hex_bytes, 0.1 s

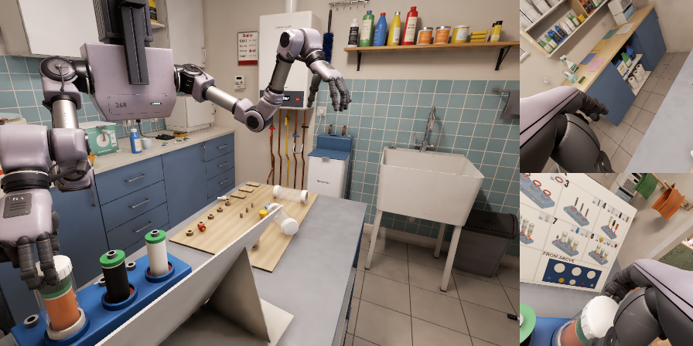R -357 310 377, 1 100 1, 45 0 -90, 50, tips 15 13 124, 23 78 125, 5 78 125, -12 42 56, -28 39 51. L 203 73 866, 0 100 0, -61 0 79, 96, tips 15 12 123, 26 -105 124, 5 -106 125, -16 -106 122, -40 -102 103. Base. Camera 496, 0 33 94, 100 -1 0

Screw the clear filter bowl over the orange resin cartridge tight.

7FC8078037FD803A6BA3F800800800800800800800800800800800800800800800800800800800800800000800800800800800800800800800800800800800800800800800800
